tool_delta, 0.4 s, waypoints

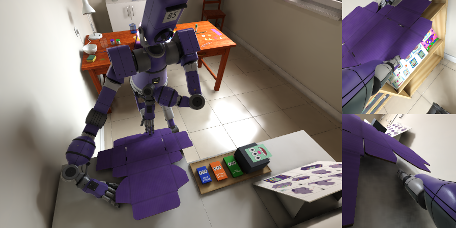R -316 881 239, 25 95 -18, 90 -30 -32, 29, tips 55 104 75, 26 141 100, 4 153 102, -18 144 97. L -152 843 702, 0 97 25, 0 -25 97, 28, tips 56 -104 75, 26 -140 101, 4 -153 102, -17 -145 98. Base. Camera 1644, -1 75 67, 100 1 0

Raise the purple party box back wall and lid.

R528542512499500499499t500500501i500502497m500500500r500500500 L500500500499500500499t500500500i500499499m500502503
